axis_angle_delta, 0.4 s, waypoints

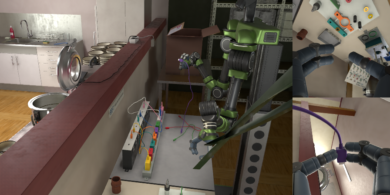R 423 -186 580, 31 86 41, -33 -31 89, 11, tips 0 -14 128, 12 15 130, -12 14 130. L 296 656 342, 37 21 -91, -65 75 -9, 25, tips 0 21 129, 12 -20 131, -12 -20 130. Base. Camera 362 1750 1097, 15 -91 -39, -99 -17 1

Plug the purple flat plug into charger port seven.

right position: 0.0 0.0 -0.3; rotation: -0.90 0.43 0.07 0.1; gripper: 0.0; thumb: 0.0 1.4 -0.8; index: 0.0 -1.3 -0.8; middle: 0.0 -1.2 -0.6
left position: 0.0 0.0 0.0; gripper: 2.5; thumb: 0.0 0.0 0.0; index: 0.0 0.0 0.0; middle: 0.0 0.0 0.0
